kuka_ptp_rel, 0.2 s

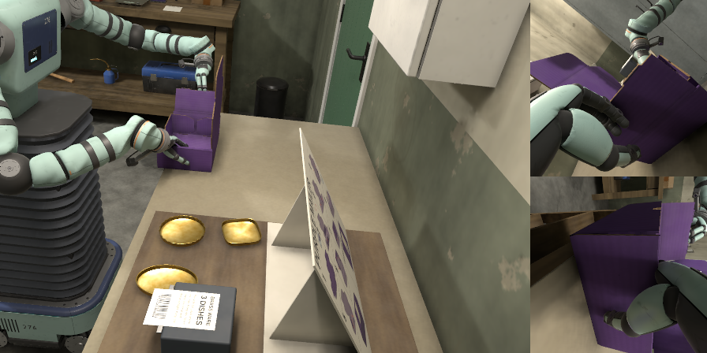R joints 32 40 -32 105 74 -53 -53, 522 -105 31, 64 11 -76, -7 99 9, 5, tips 12 36 103, 17 53 105, 3 54 105. L joints 39 56 -27 91 136 -68 -50, 517 194 113, 16 -44 -89, -14 88 -46, 22, tips 13 -22 104, 18 -57 105, 4 -56 105. Torso joints 229. Base. Camera 718 -1155 657, 3 85 -53, 99 3 10

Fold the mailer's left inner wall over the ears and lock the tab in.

R: PTP_REL {A1 0.05, A2 0.06, A3 0.05, A4 0.19, A5 -0.05, A6 -0.13, A7 0.22}
R: GRIP(0.0)
L: PTP_REL {A1 4.37, A2 -0.55, A3 -3.92, A4 0.81, A5 -1.54, A6 0.59, A7 2.33}
L: GRIP(22.2)
